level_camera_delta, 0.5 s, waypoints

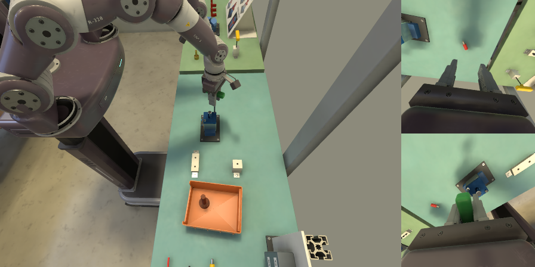R 22 577 519, 0 100 0, -51 0 -86, 24. L 11 553 740, 19 98 2, 5 -3 100, 50. Base. Camera 1602, -5 85 53, 100 6 0

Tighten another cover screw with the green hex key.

R500505499500420500476 L499501500500500501500 B499500500
